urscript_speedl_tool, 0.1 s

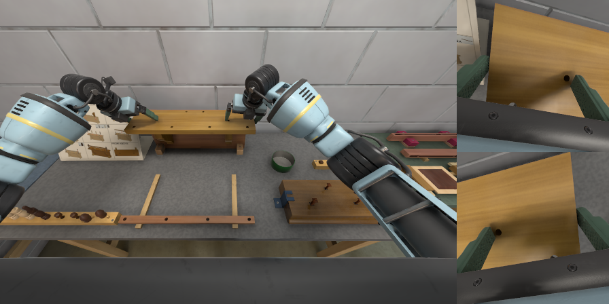R 53 358 515, -19 88 43, 98 17 7, 110. L -345 356 513, 22 82 52, 98 -18 -11, 110. Base. Head 0 47. Camera 1400, 0 73 68, 100 0 0

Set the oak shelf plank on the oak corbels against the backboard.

speedl(in_tool([-0.024, 0.012, 0.046, 0.00, 0.00, 0.00]), a=5) # right
rq_move(0) # right
speedl(in_tool([-0.029, -0.011, 0.042, 0.00, 0.00, 0.00]), a=5) # left
rq_move(0) # left
set_base([0.000, 0.000, 0.00])
set_head([0.00, 0.00])
